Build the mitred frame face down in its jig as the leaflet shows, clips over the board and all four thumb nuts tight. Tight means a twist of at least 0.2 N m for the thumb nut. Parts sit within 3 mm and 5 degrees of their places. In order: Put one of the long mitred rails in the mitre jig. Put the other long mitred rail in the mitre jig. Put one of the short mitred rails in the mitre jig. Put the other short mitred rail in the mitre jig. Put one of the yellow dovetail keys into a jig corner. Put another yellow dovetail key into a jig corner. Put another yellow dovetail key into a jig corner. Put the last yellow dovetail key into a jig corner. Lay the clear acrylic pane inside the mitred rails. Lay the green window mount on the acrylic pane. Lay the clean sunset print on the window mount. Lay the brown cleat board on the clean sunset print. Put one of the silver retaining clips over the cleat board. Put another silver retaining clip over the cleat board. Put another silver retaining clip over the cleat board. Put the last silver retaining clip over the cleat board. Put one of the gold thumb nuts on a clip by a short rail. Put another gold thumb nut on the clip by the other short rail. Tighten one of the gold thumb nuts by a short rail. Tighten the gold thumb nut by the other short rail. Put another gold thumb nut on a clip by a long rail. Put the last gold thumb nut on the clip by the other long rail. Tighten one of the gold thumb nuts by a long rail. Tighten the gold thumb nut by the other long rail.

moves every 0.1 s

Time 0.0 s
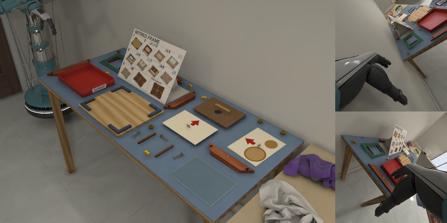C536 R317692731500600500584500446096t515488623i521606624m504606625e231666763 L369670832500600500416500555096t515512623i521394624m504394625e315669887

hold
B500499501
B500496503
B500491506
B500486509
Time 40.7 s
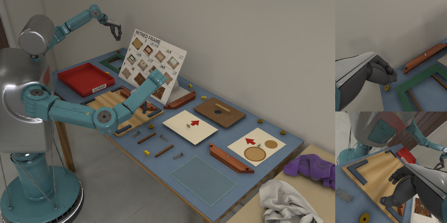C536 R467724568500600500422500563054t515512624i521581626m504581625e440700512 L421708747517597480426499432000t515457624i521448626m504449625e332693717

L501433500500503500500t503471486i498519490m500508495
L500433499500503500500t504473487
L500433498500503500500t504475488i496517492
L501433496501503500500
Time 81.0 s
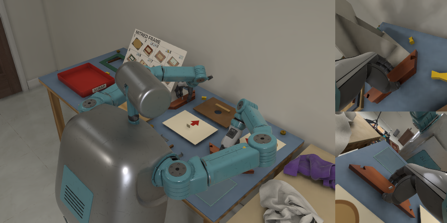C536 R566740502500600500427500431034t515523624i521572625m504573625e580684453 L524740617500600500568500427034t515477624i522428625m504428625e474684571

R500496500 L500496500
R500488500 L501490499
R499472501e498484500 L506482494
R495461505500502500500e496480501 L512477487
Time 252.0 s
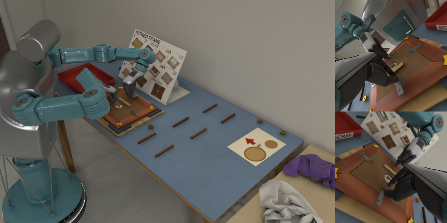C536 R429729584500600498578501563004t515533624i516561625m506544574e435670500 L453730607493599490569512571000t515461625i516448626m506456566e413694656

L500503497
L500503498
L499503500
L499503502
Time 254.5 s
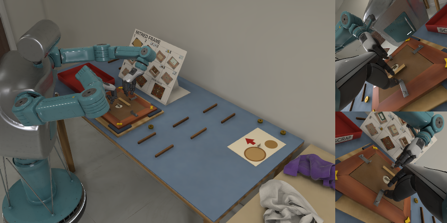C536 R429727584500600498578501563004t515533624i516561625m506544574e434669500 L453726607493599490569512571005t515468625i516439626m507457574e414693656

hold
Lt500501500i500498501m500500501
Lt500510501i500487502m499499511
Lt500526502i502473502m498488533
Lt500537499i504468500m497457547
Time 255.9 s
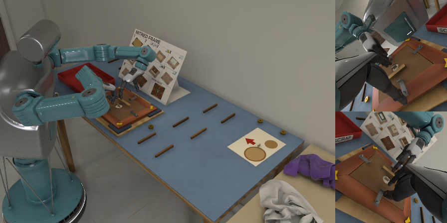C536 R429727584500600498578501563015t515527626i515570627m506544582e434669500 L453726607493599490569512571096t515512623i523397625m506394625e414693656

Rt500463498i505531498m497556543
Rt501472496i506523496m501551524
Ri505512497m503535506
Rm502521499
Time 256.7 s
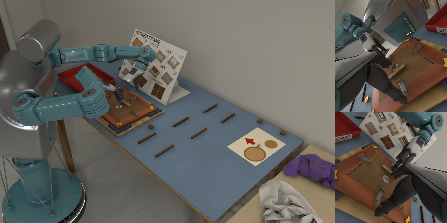C536 R429727583500600498579501562096t516487623i524605624m505609626e434669499 L453726607493599490569512571096t515512623i523397625m508398626e414693656

Lm497492499
Rm505505498 Lm497492498
Lm496491498
Rm504505498
Rm504504498 Lm496491498
Lm496491498
Lm496491497
Rm504504499 Lt500495501i501500500m496494498
L500490497501485500500t500489501i501506500m498504499
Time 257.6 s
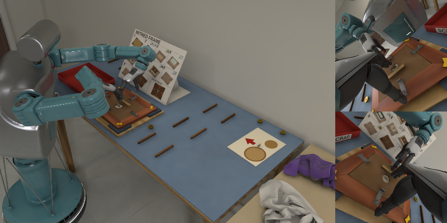C536 R430727583500600499579501561096t515487623i524605624m506607625e434669499 L453726608493599490569512572096t515509624i524398625m507396626e414693656

Rm505504499 L499476497502466500500t500485501i500511500m499510500e485492539
L499465497502453499500t500487501i500510500m498511500e478486550
Rm505502499 L499462497502449500500t500488500i500510500m498510500e474482547
Rm498498500 L499463499502448500500t500488500i500511500m500512500e473479541
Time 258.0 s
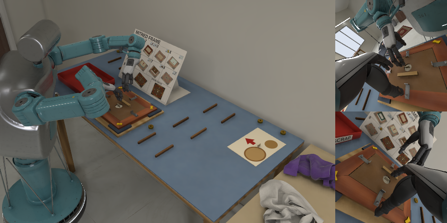C536 R429726584500600499578501562096t515487623i524605624m511611624e434669500 L453713607500600492512508599066t515493625i524411626m506411626e406688672

Rm496496501 L499463500502448501500t500489500i500511500m500512500e474473533
L499463499501448501500t500489500i500510500m500512500e476466524
L500464499501449501500t500501500i500499500m500501500
L500464499501449501500t500497499i500502499m500502499
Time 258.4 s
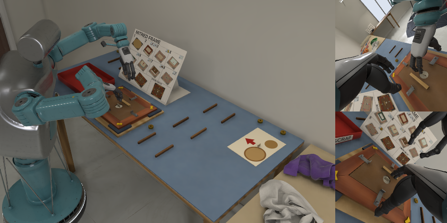C536 R429726584500600499578501563096t515487623i524605624m507607625e434669500 L453698607504600497442505581049t515484625i524419626m506421626e397674682

L500464500501449501500t500499500i500504500m500504500
L500465500500449502500t500496500i500505500
L500467502500449502500t500496500i500505500e494455477
L500470505500449502500t500498500i500501500e496458471
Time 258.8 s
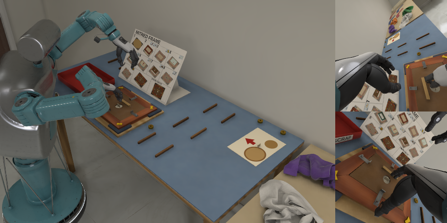C536 R429726584500600498578501563096t515487623i524605624m507607625e434669500 L453684608502600500402502522040t515481624i524425625m506426626e393657677

L500473509500449502500t500501500i500501500e496462468
L500475515500454502500t500499500i500501500m500502499
L500474522500460501500t500495499i500503499m500503499
L499477537500473501500t500499500i500501500m500501500
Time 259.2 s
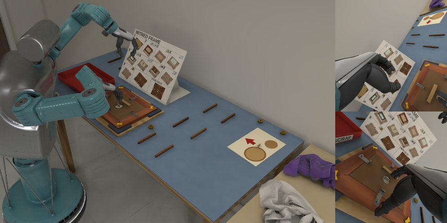C536 R429726584500600498578501563096t515487623i524605624m507607625e434669500 L453673615501600500408500461035t515478624i524427625m506428625e391644666

L499482552i500501500m500499500
L499490564e478507536
L499496567m500499500e475511539
L498499566
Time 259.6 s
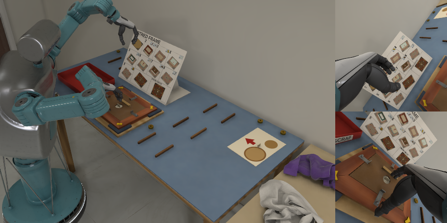C536 R429726584500600499578501563096t515487623i524605624m507607625e434669500 L452669641500600500410500456037t515480624i524427625m506427625e383646678

L498500566
L498501567
L499500567e479517525
L499500566e480513520
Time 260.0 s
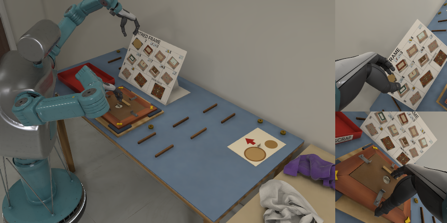C536 R429727584500600499578501563096t515487623i524605624m507607625e434669500 L451669669500600500410500457037t515480624i524427625m506427625e374654691

L498500566e483511516
L498500566
L499500567
L499501566
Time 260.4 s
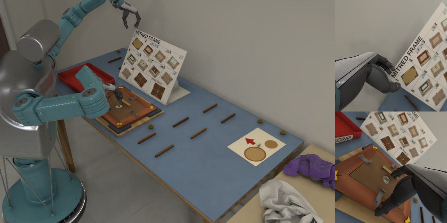C536 R429727584500600499578501563096t515487623i524605624m507607625e434669500 L451669697499600500410499456037t515480624i524427625m506427625e368659696

L499503565
L498513563e496507505
L499525558
L499540545
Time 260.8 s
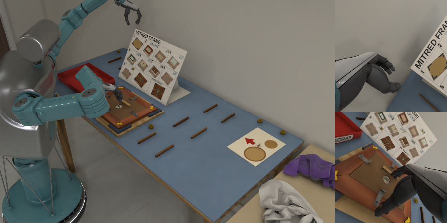C536 R429726584500600499578501563096t515487623i524605624m507607625e434669500 L450676722499600500410499456037t515480624i524427625m506427625e367662699

L500555529
L500563515
L499565506
L499566500e481525512
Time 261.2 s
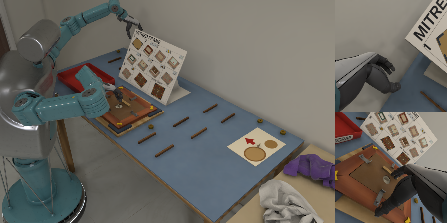C536 R429726584500600499578501563096t515487623i524605624m507607625e434669500 L449702728499600500410500456037t515480624i524427625m506427625e361675704

L500566499e483521507
L500559499
L500548500
L500531500
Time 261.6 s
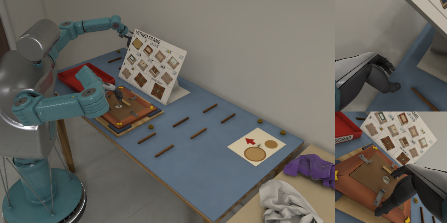C536 R429726584500600499578501563096t515487623i524605624m507607625e434668500 L449725728499600500410499456037t515480624i524427625m506427625e356682707

L500513500
hold
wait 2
B500501500
B499504508
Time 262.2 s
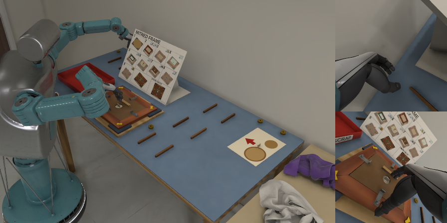C536 R429727584500600499578501563096t515487623i524605624m507607625e434668500 L449727728500600500410500456037t515480624i524427625m506427625e356683707

B495509524
B492514542
R498499502499500500500 B489518552
B489518552
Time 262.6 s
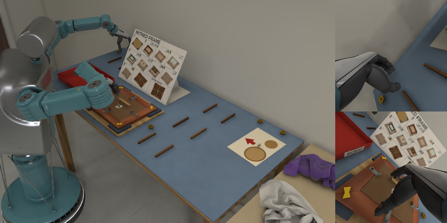C536 R423726601500600498570501571096t515487623i524605624m507607625e437668518 L427726746499600500415500447037t515480624i524427625m506427625e336683715

B492514542
B496508524
hold
hold
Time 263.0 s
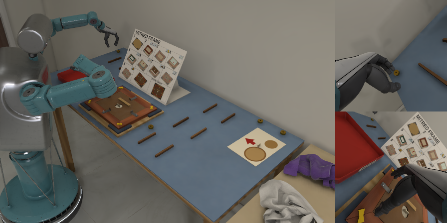C536 R416726613500600498564502577096t515487623i524605624m507607625e437668532 L408727758500600500420500440037t515480624i524427625m506427625e321684720

R501500499
hold
hold
hold
hold
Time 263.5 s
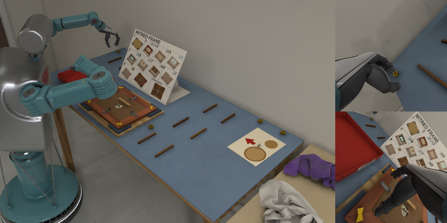C536 R417726613500600498565502576096t515487623i524605624m507607625e437668531 L409727758500600500420500440037t515480624i524427625m506427625e321683720

hold
hold
L508502510
L516505520
L520506523
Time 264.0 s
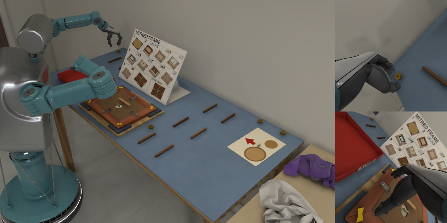C536 R417726613500600498565502576096t515487623i524605624m507607625e437668531 L413728763499600500420499440037t515480624i524427625m506427625e326683719

L517505520
L510502512
hold
hold
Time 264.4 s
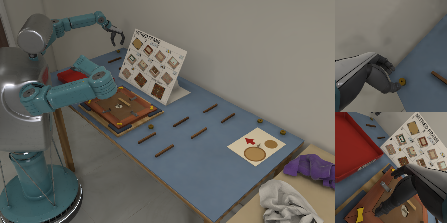C536 R417726613500600498564502576096t515487623i524605624m507607625e437668531 L417729767499600500420500440037t515480624i524427625m506427625e334683718

hold
hold
hold
L499515501500499499500
L499529501t500497500i500502500m500503500
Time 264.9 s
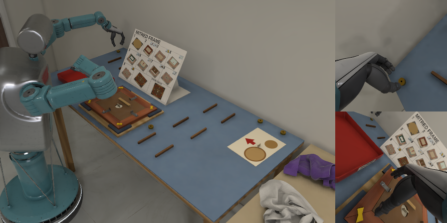C536 R417726612500600498564501576096t515487623i524605624m507607625e437668531 L417730767500600500420500440037t515480624i524427625m506427625e334684719

L499533501t500491500i500508500m500508500
L499525500t500497500i500503500m500503500
L499514499t500494499i500502499m500502499
Lt500499500i500502500m500502500
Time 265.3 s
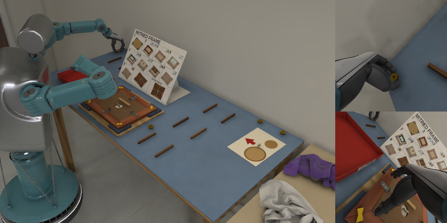C536 R417726613500600498565502576096t515487623i524605624m507607625e437668531 L416741767500600500420500439027t515474624i524432625m506432625e333688719

Lt500496500i500504500m500504500
Li500503501
Lt500496500i500504500m500505500
Lt500498500i500505500m500505500
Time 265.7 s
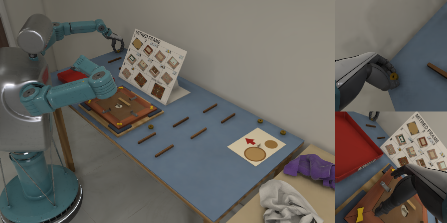C536 R417726613500600498565502576096t515487623i524605624m507607625e437668531 L416741767500600500420500439021t515471625i524435626m506436625e333688719

Lt500499500i500501500m500501500
Lt500493498i499503499m500501499
Lt501487496i499505498m500504498
Lt502483495i499507498m500506497
